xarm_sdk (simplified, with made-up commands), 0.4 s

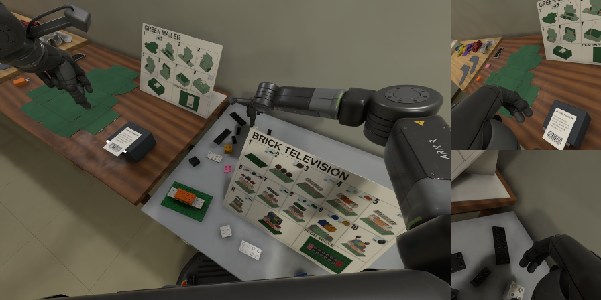R 633 -153 88, 0 0 -100, 100 -8 0, 44, tips 15 17 124, 23 76 125, 7 76 125, -10 40 66, -22 39 60. L 460 300 363, 0 0 -100, -92 -39 0, 45, tips 15 -17 124, 24 -77 126, 6 -76 125, -10 -40 67, -22 -39 60. Base. Camera 87 -4 634, 58 -4 -81, -7 -100 0
right.set_servo_cartesian([632.7, -152.9, 88.1, 179.8, -0.2, 85.4])
right.set_gripper_position(393)
right.move_thumb(15.2, 16.8, 124.2)
right.move_index(23.5, 76.2, 125.4)
right.move_middle(6.6, 76.3, 125.5)
right.move_ring(-9.8, 40.0, 66.0)
right.move_little(-21.7, 39.0, 59.6)
left.set_servo_cartesian([459.9, 299.8, 362.8, -179.9, -0.1, -67.0])
left.set_gripper_position(396)
left.move_thumb(14.9, -16.8, 124.1)
left.move_index(23.9, -76.8, 125.8)
left.move_middle(6.3, -76.3, 125.5)
left.move_ring(-9.9, -40.1, 66.6)
left.move_little(-21.6, -38.8, 60.1)
base.move(0.0, 0.0, 0.0)

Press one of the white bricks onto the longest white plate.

right.set_servo_cartesian([637.8, -179.5, 52.0, 179.8, -0.1, 86.3])
right.move_thumb(15.4, 16.9, 124.2)
right.move_index(23.5, 75.5, 125.4)
right.move_ring(-9.8, 40.0, 65.8)
right.move_little(-21.5, 39.0, 59.7)
left.set_servo_cartesian([459.9, 299.8, 362.7, -179.9, -0.1, -67.0])
left.set_gripper_position(399)
left.move_thumb(15.0, -16.9, 124.2)
left.move_index(23.9, -76.7, 125.8)
left.move_middle(6.4, -77.2, 126.1)
left.move_ring(-10.0, -40.1, 66.7)
left.move_little(-21.2, -38.8, 59.8)
base.move(0.0, 0.1, 0.0)
